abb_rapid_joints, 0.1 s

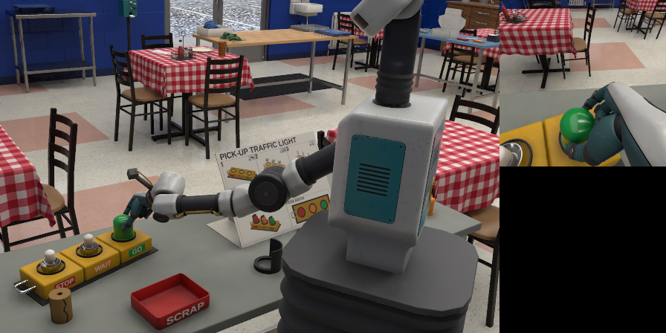R joints 46 -8 30 -38 -33 93, 731 -161 97, 46 34 -82, 60 -80 1, 34, tips 15 13 124, 16 78 125, 7 45 63, -10 42 56, -22 42 51. Torso joints 450. Base. Camera -184 1000 854, 38 -85 -37, -90 -43 4
MoveAbsJ [46.3,-7.8,29.6,-38.2,-33.1,92.6], vmax, fine, tool0;
g_MoveTo 33.6;
Set_thumb [15.4,12.8,124.2];
Set_index [15.6,78.0,125.3];
Set_middle [6.7,44.7,62.8];
Set_ring [-10.0,42.4,56.0];
Set_little [-21.8,41.7,51.3];
Set_torso [450.0];
Set_base [0.0,0.0,0.0];

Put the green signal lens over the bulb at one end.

MoveAbsJ [46.3,-7.8,29.3,-38.3,-33.0,92.8], vmax, fine, tool0;
g_MoveTo 18.6;
Set_thumb [15.9,22.3,123.7];
Set_index [16.1,67.5,124.3];
Set_middle [6.7,44.8,62.8];
Set_ring [-10.5,42.0,56.4];
Set_little [-21.4,41.7,51.3];
